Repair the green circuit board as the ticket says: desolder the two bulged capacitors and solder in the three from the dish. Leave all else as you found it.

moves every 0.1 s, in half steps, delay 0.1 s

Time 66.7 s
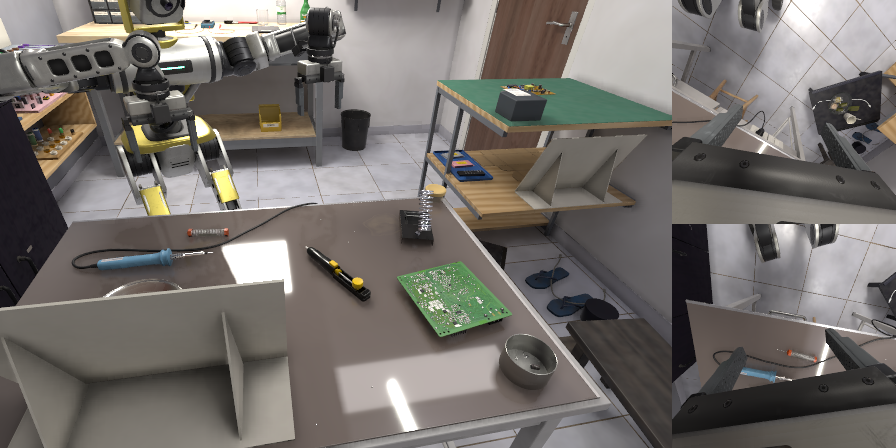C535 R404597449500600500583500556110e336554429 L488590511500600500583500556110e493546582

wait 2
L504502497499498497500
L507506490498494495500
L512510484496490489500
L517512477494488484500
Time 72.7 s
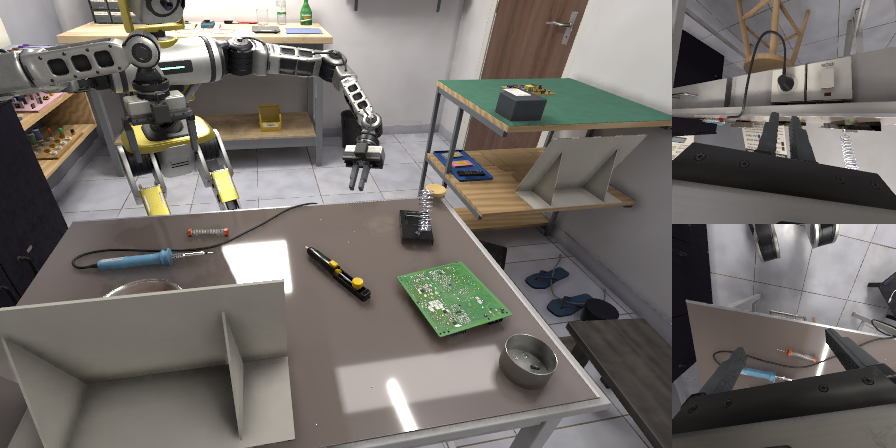C535 R404597449500600500583500556110e336554429 L516635480478551417593487467016e495577582

L579562511497474521500
L548538507497484512500
L517512501
hold
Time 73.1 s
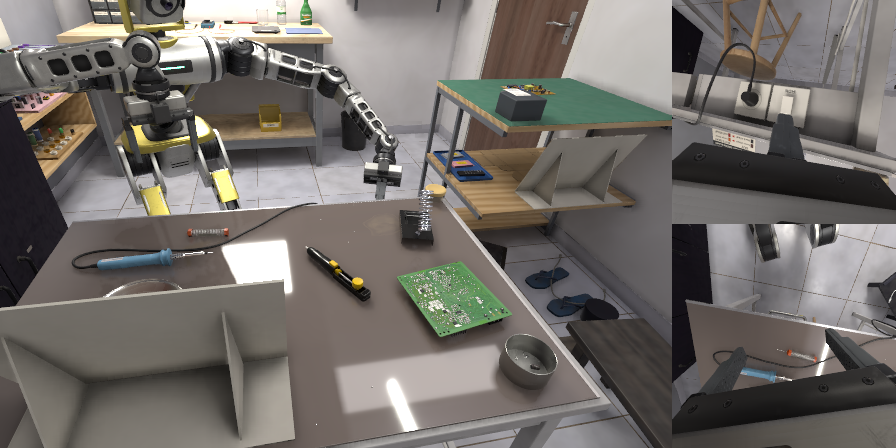C535 R404597449500600500583500556110e336554429 L532648482485546413599500483000e495586574

hold
hold
hold
L491520482
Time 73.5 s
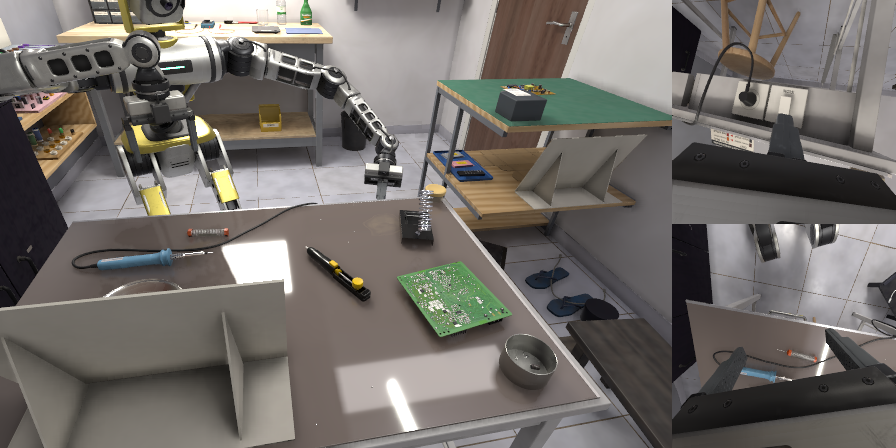C535 R404597449500600500583500556110e336554429 L532648482486546413599500484000e495586574

L482542467502500501500
L478548461
L481544465
L488534464
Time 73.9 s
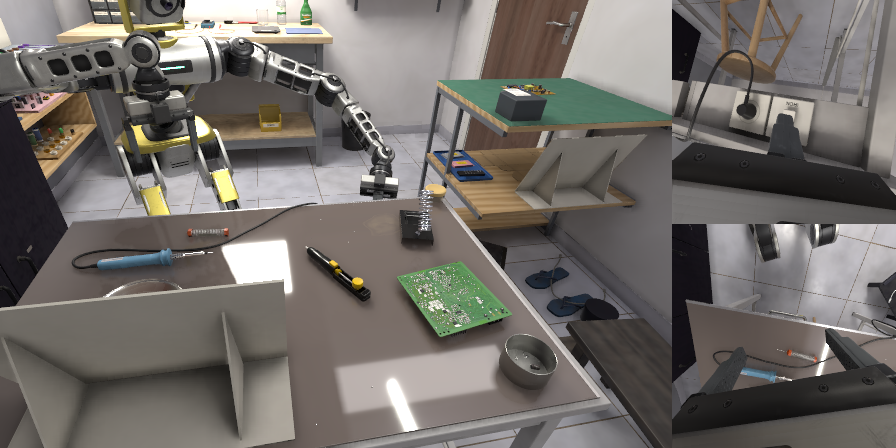C535 R404597449500600500583500556110e336554429 L528656475486547413599500484000e494591568

L495524464
L501510465
L504502469501500498500
L503500479
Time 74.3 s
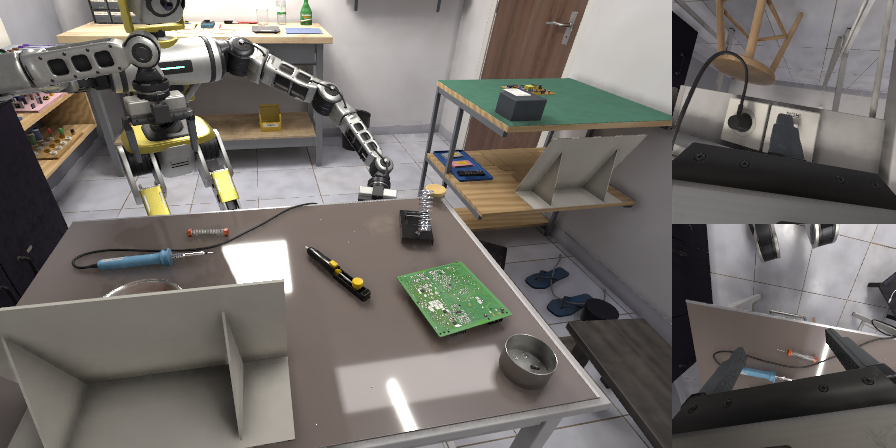C535 R404597449500600500583500556110e336553429 L527660467486547413599500484000e492596559

hold
hold
hold
L501500498
L503500495
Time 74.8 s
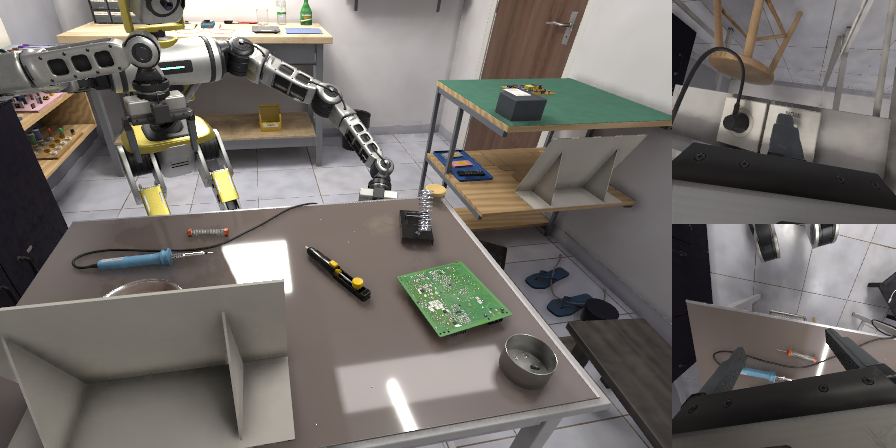C535 R404597449500600500583500556110e336553429 L528660465486547413599500484000e492596556

L502500490499500502500
L502500490
L501500487
L503500488
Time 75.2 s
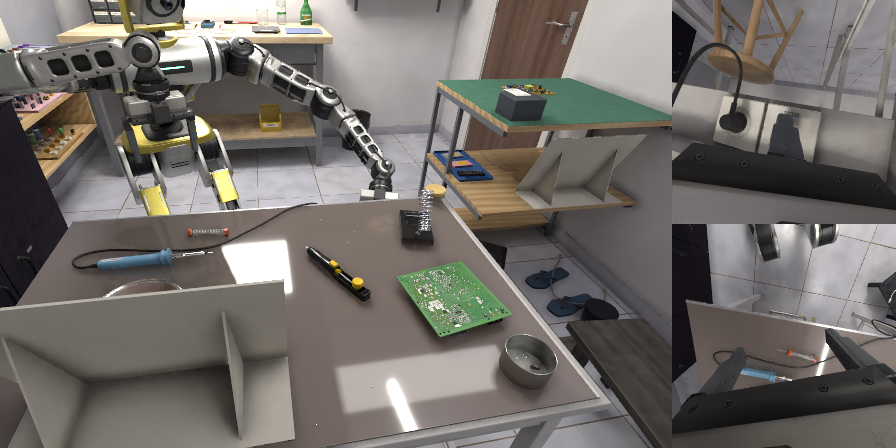C535 R404597449500600500583500556110e336554429 L528660464485547413599501484000e491597554

L504498486
L501496487
L499498502
hold
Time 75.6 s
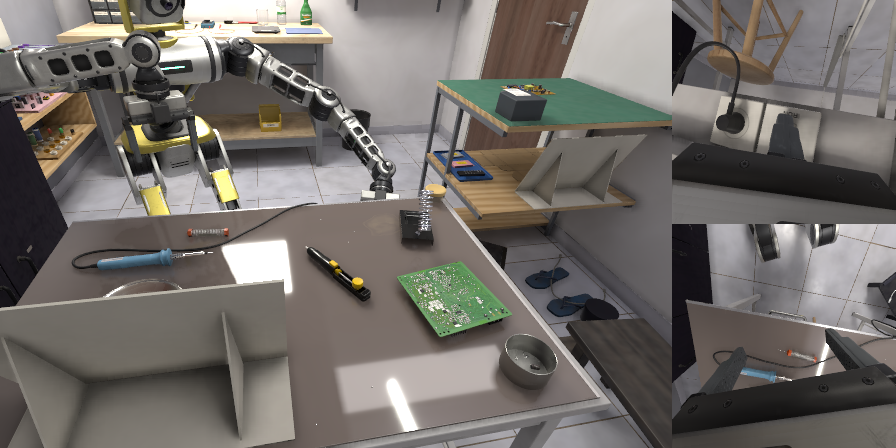C535 R404597449500600500583500556110e336554429 L528660463485547413599501484000e490597551

hold
hold
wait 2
L497498512
L495498524
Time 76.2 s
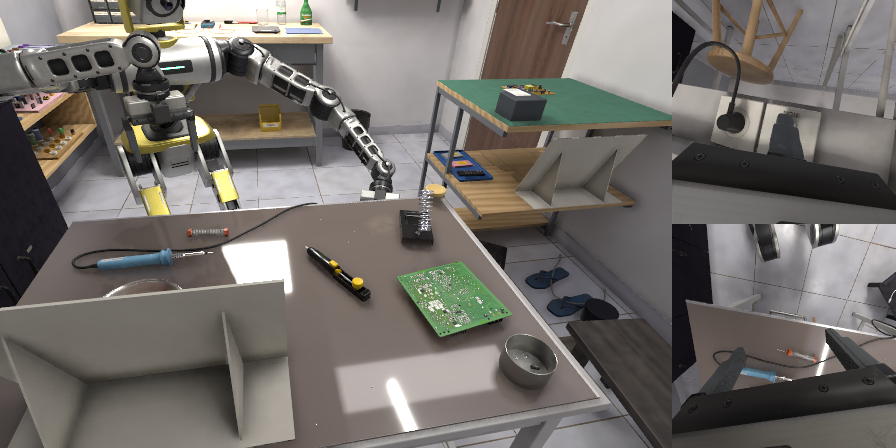C535 R404597449500600500583500556110e336554429 L528660463486547413599500484000e491597552

L495500531
L494500526
L497500516
hold
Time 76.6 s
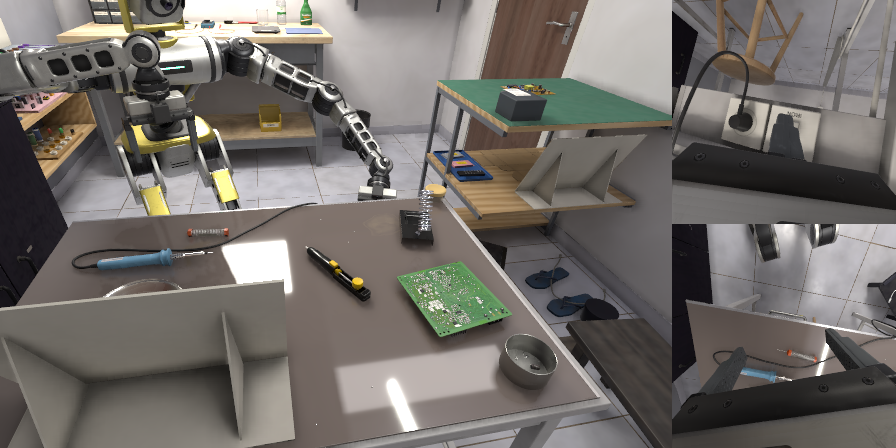C535 R404597449500600500583500556110e336554429 L527660469486547413599500484000e492595560

hold
R507500499500526500500 L505486527
R514502498500552500500 L508472554
R516502499500560500500 L508464563501500498500
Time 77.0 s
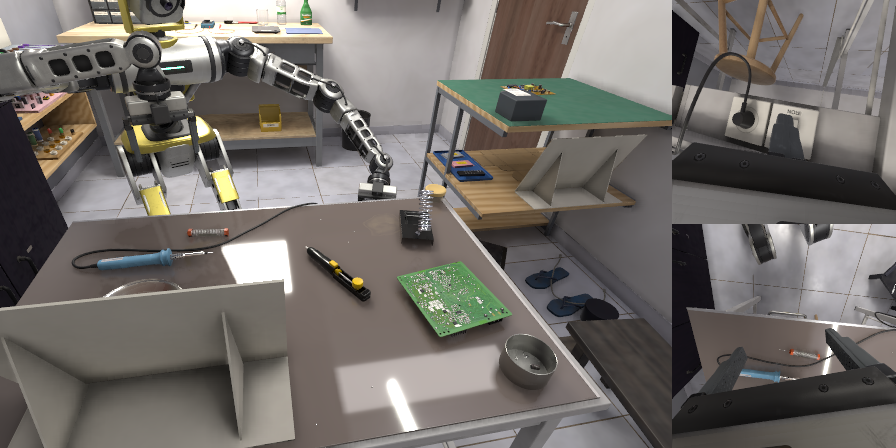C535 R405597449500600500590500544110e336553429 L528658473486547413599500484000e493594563

R517502497500560500500 L498462552501504498510
R517502497500560500500 L475452535502510492508
R517502497500560500500 L450442516502516486504
R514502498500558500500 L431432501504522482500
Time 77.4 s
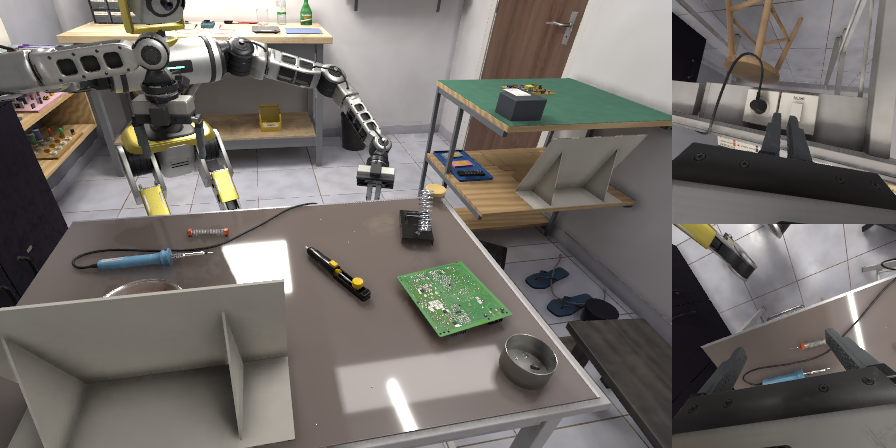C535 R409598448500600500600500499110e340552430 L525648483484549414598496479010e495586577

R516502499500558500500e514490504 L421426489505526480510
R517502497498560499500e511484505 L416424487504528478500
R517502497498560499500e514492504 L414424486504530478508
R516500499500560500500e514494504 L414424486504528478500
